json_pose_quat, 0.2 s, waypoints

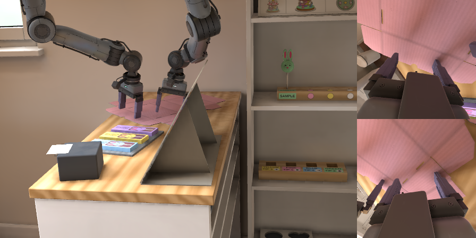R 369 -120 25, -4 21 -98, 21 -95 -22, 90. L 358 45 26, 13 18 -98, -53 -82 -22, 93. Base. Camera -1436 -648 534, 93 25 -28, 25 -97 -5
{"right": {"position": [0.369, -0.120, 0.025], "rotation": [0.109, -0.988, -0.105, 0.007], "gripper": 0.090}, "left": {"position": [0.358, 0.045, 0.026], "rotation": [0.105, -0.952, 0.284, -0.035], "gripper": 0.093}, "base": [0.000, 0.000, 0.000]}

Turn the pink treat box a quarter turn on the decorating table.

{"right": {"position": [0.372, -0.128, 0.020], "rotation": [0.114, -0.978, -0.174, 0.015], "gripper": 0.091}, "left": {"position": [0.336, 0.034, 0.020], "rotation": [0.113, -0.968, 0.222, -0.025], "gripper": 0.094}}
